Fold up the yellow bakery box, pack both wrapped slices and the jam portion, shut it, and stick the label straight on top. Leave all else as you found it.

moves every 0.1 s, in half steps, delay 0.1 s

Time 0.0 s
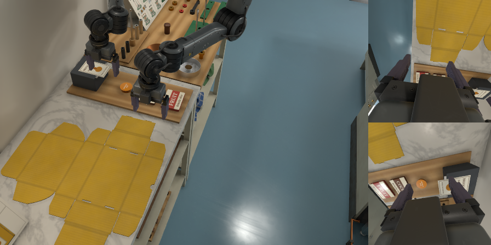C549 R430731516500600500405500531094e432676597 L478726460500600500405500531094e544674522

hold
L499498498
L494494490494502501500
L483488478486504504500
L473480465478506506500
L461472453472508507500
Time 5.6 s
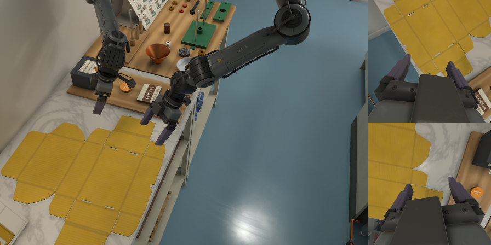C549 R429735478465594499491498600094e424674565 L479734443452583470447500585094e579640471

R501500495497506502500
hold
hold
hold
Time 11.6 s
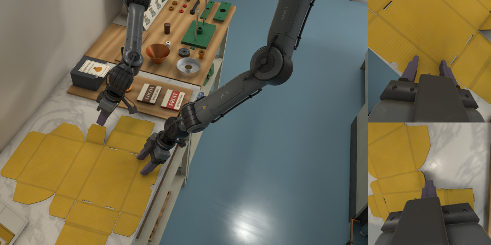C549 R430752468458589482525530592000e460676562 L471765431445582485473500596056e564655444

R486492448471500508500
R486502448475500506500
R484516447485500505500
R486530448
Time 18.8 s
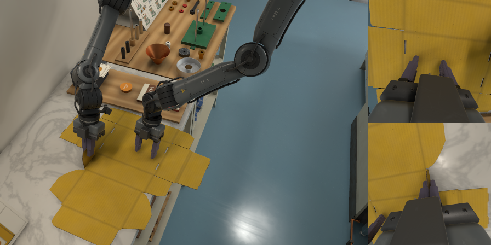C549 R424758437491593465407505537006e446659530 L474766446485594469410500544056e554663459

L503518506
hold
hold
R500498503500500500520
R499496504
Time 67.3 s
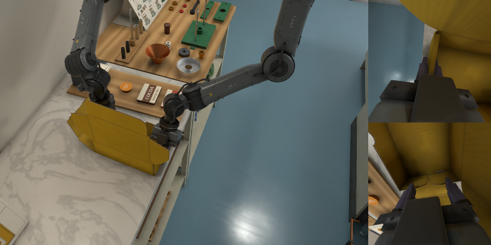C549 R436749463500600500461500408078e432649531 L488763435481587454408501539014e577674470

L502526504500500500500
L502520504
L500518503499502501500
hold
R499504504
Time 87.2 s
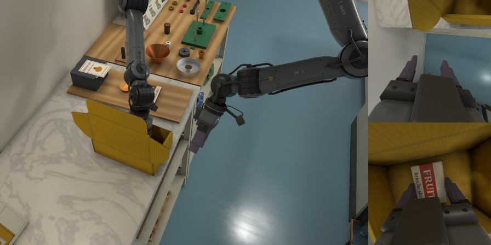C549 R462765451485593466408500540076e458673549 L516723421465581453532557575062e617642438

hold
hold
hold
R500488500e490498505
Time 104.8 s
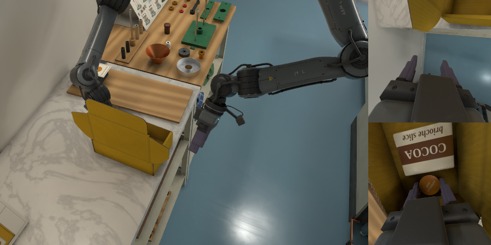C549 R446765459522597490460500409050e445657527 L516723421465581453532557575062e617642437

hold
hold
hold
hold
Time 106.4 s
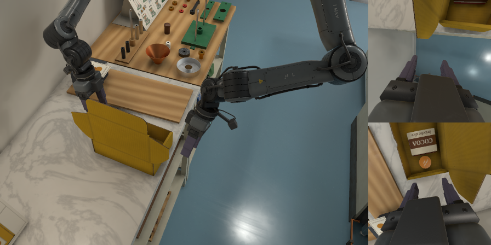C549 R430729466519596480460489409062e425653550 L510723418471591470537539584062e609646437

R411468502483500501500 L470496488529500486500
R425476468498500496500 L470496494531500485500
R454480438511500494500 L463496496528500488500e414486480
R501488429518500492500 L451496503520500491500e414474477
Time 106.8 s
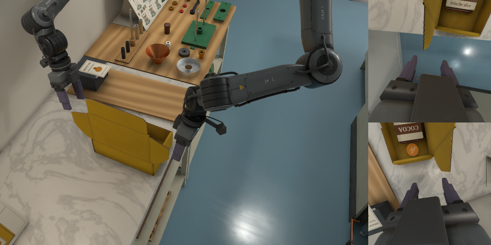C549 R412723463520594473460483410062e419647554 L503722417481598492540515590062e591647433

R533494441518500492500 L447498516514500491500e419468481
R544498462514500494500 L452498519510500495500e435472488
R538500480508500497500 L465498514507500498500e457480493
R521502495 L485500508e479490496
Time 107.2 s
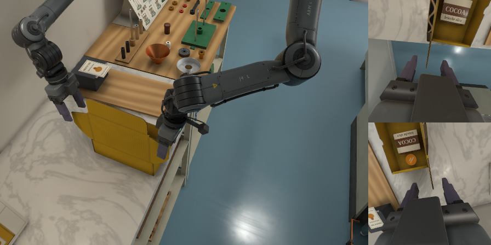C549 R418721452526595484460495409062e424640530 L492722419485599502540504591062e575641429

R506500500
hold
hold
R499500499500500500460 L500500500500500500460
R497500497500498500460 L500500500500498500460
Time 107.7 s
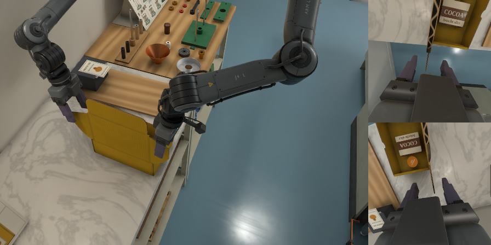C549 R420721451526595485460496409062e425640529 L491722420486599503540503591062e572640429

R499500499500498500460 L500500500500498500460
R500500500500502500500 L501500501500498500500
R503500506500516500500 L502502507500484500460
R507500510500530500460 L502502513500470500466
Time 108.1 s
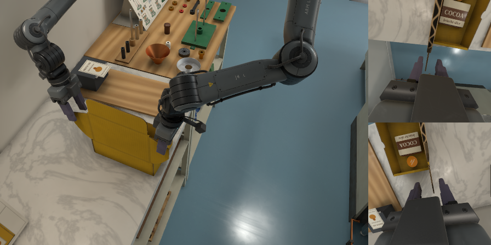C549 R419721451525595484458496409040e425639528 L491722420485599502538503593027e572640429

R509502514501536499467 L503502517500464500500
R509502514499538499500 L503500514500462503500
R510502512496538499500 L502500516499464504500
R512504517496536499500 L502502518497464503500
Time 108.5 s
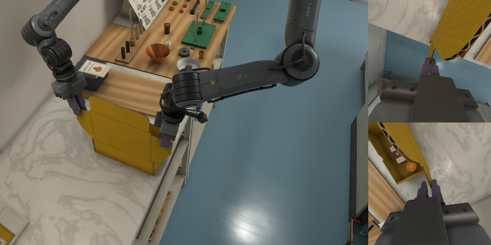C549 R421722454520595477435496424008e424646538 L492722423485599498511504599002e574643431

R512502514494536500500 L501502520496464504500
R513504515492536500500 L501504520495464506500
R516504515492536500500 L501504523495464506500
R516504515492536500500 L501504523495464506500
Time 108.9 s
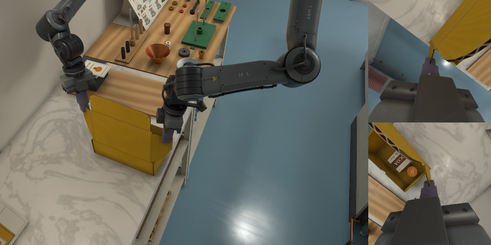C549 R424722457513594468417492445002e425653551 L492722428483598489483508598002e577647433

R515506514490536499500 L499506521495464509500
R516506512490534499500 L496506521495464509500
R516506512490534499500 L496506521495466509500
R517506511490536496500 L496508521495466509500
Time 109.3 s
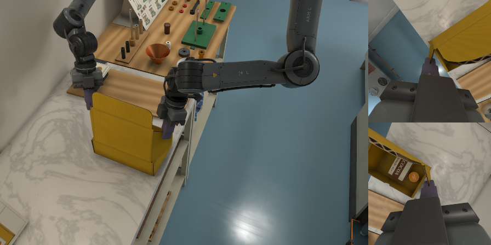C549 R428723460503591458405490471002e428659563 L492723432481596480456510589002e579652437

R517506511489536498500 L496508521495466511500
R516506509489534498500 L496508521495466511500
R516508509487534496500 L495508520495466511500
R517508508489534495500 L494508519495466511500
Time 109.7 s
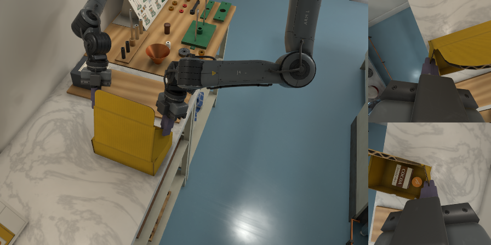C549 R432725463491586450400491502002e435664576 L491725437481593468431510571002e580658443

R517508508489534495500 L494510519496466513500
R517508505486534495500 L492510517495466514500
R517510505484532496500 L494510519493468516500
R517510505483532495500 L494512519492470517500
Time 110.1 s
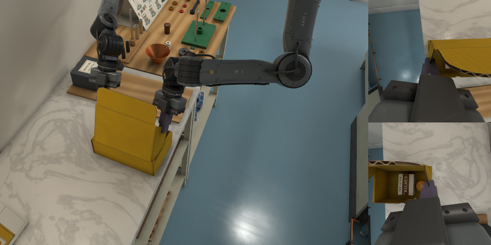C549 R436726464482582445403495525002e439666581 L489727441481590460415505553002e580661447

R517514508480530495500 L494514519489472517500
R515516511479526499500 L496516519488474519500
R512520514475516504500 L501522520481486518500
R510526515472506509500 L506526520475498515500
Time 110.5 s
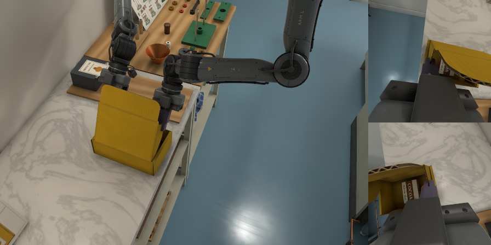C549 R439730466470570435411504545002e444668588 L488730445478581445406497534002e576656442

R508528518471500514500 L509530520471502514500
R506532517472498515500 L509534517469502512500
R503534517471498517500 L509536517468504511500
R503534517474498516500 L509536514468504511500
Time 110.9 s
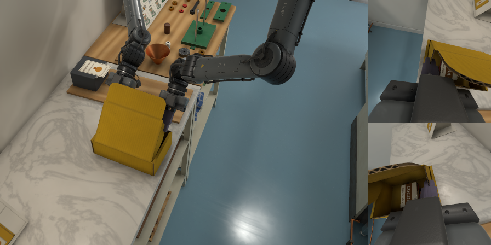C549 R441736469465551421410504543002e448669591 L490736448471564429407497535002e562648438

R502524510483498512500 L506526508479504508500
L504512504492502503500
L501504501
R500500500
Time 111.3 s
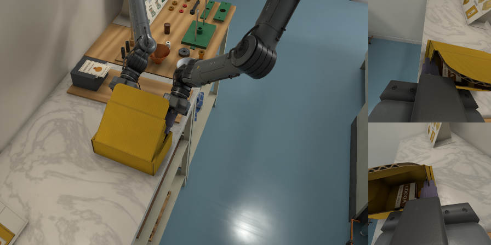C549 R441740471463538415409502541002e453672591 L491740449467553422407498537002e550648443

L500500500500500500500
hold
R500502500
hold
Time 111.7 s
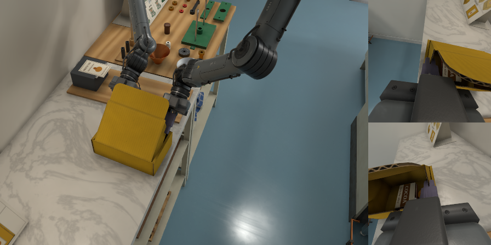C549 R441740471463538415409503541002e453672591 L491740449467553422407498537002e551648443

hold
L500500500500500500500
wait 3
R500502500501502499534 L501502501499500501534
L501504501
hold
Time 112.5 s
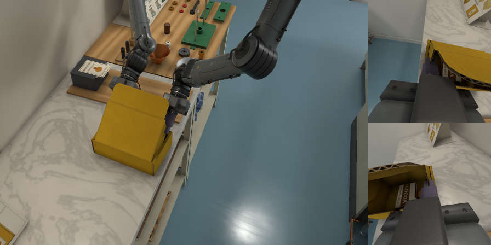C549 R441740471463538416409503542002e453672591 L491740449467553422407498537002e551648443

R500500500503500500500 L501504501
L501504501501500501500
hold
L499498501
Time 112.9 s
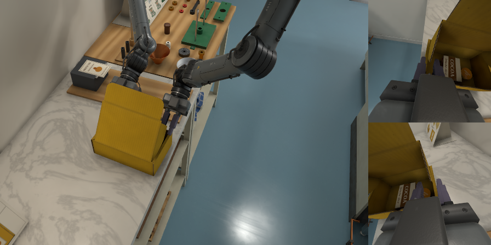C549 R441740471463539416409503542036e453672591 L491741450467553422407498537029e550648443

hold
hold
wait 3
R500500503
L501500501
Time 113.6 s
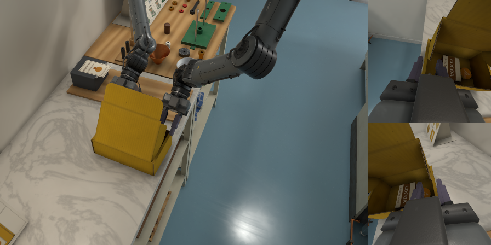C549 R441740471463539416409503542036e453671591 L491740450467553422407497537036e550648443

R503498506 L503496506
R507492512 L506490514
R511488524 L509486522
R515486536 L512480534
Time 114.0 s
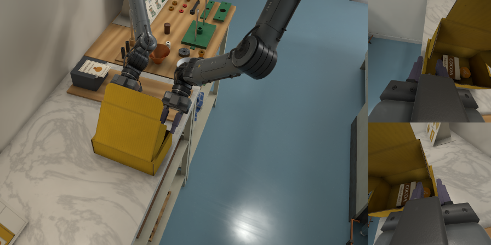C549 R442739473463539416409503542036e453671592 L492739452467553422407497537036e551648443

R518482545 L517474540
R520480546 L518472542
R507484539505498494500 L518462539500506494500
R475498526519494480500 L518442533501516482500
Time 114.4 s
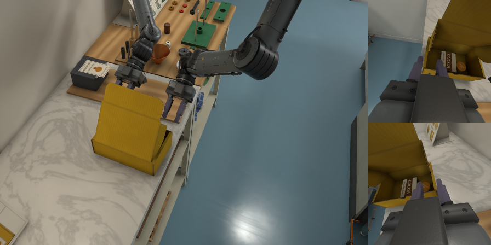C549 R446735484464542417409504541036e451666603 L496731462466554423408499539036e552648442

R448506512532490469500 L515424525500524470500
R445508498537488466500 L508418521500530465500
R453512486538488465500 L492422517502532463500
R464514469538488465500e434474444 L468430508500532462500
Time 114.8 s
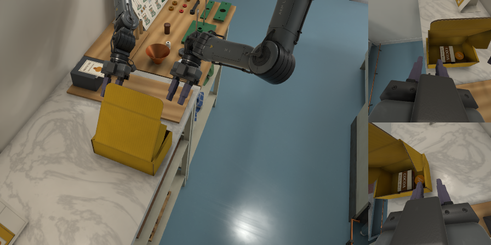C549 R437736485481565427408515537036e437658604 L498716467465562430419517556036e561647437

R466514457538488465500e449492417 L446436496499530463500
R469512452538488465500e464504392 L433444489500530465500
R473512450540488463500 L427450487502530466500
R474514451540490463500 L426452485500528467500
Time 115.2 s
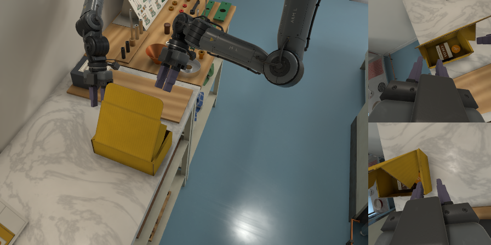C549 R430740476506585448411528535036e426655588 L486702466469572438442537572036e573656442

R484516458536490468500 L426450485500528467500
R500524467522494479500 L427450487500530467500
R511532480511498491500 L442460492501524473500
R512532493 L470480500501512487500
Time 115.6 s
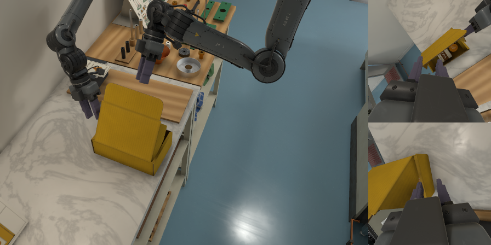C549 R427744467526591467415538537036e425656560 L470692463476580445469547583036e566667459

R511524494 L492494500500504497500
R507520496
R503516500
R500512506
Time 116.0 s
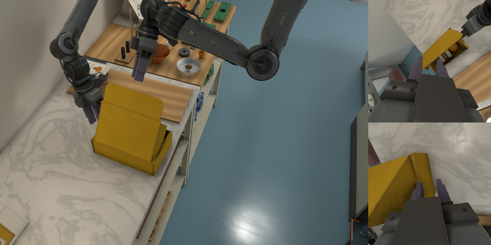C549 R429750466526591468415538537036e428657555 L468690463477581446474548584036e562668463

R502514510
R503520514 L501502501
R505524518
R508530521
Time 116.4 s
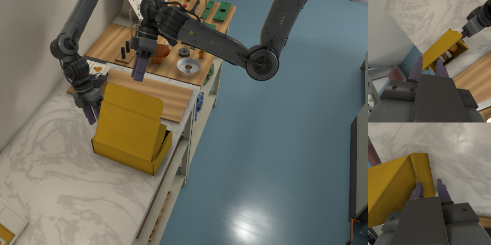C549 R429750466527590466416539537037e428657556 L468690462476581446474548584036e562668462

R509532525
hold
R509532525
hold
hold
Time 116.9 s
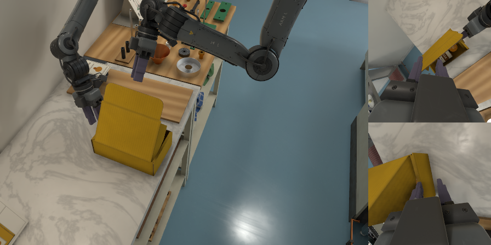C549 R429750466528589465416541537038e428658557 L467690462476581446474548583036e562668462

hold
hold
L504500507
L506500508
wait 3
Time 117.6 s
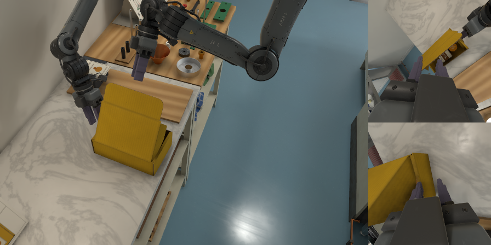C549 R429750466528589464416541537038e428658557 L468690463476581446474548584036e562668463

L491500486501500499540
L476496470501498499540
L475496468503498500540
L482498475503498500540
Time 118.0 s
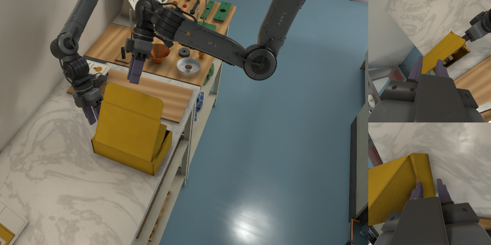C549 R429750467528589464416541537038e428658557 L464689458477581446473548584036e560667462

L490504482501500499540
L493510488501500499540
L496514493500500500528
L499516499
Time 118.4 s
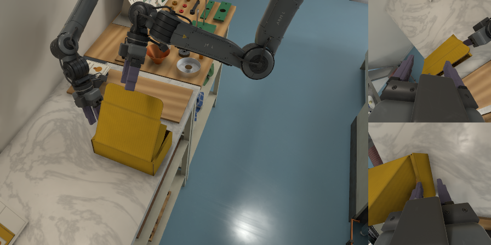C549 R429750467528589464416541537038e428658557 L461690453478582447473547584086e558666462

L504522504
L507528510
L509530514
L507528512
